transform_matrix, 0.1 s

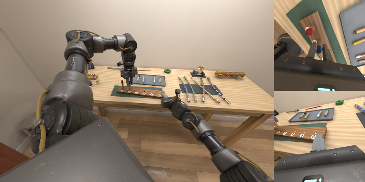R 593 354 33, 45 83 -33, 88 -47 0, 0. L 463 570 77, 0 0 -100, 100 4 0, 23. Camera 103 64 535, 49 58 -65, 76 -64 0
right matrix: 0.157 0.880 0.447 0.593 0.287 -0.474 0.833 0.354 0.945 -0.003 -0.327 0.033; gripper: 0.000
left matrix: -0.038 0.999 -0.004 0.463 0.999 0.038 -0.005 0.570 -0.005 -0.004 -1.000 0.077; gripper: 0.023

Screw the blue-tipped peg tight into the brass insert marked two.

right matrix: 0.166 0.880 0.445 0.594 0.302 -0.475 0.826 0.352 0.939 -0.003 -0.345 0.026
left matrix: -0.503 0.864 -0.009 0.464 0.864 0.503 -0.002 0.570 0.002 -0.009 -1.000 0.075
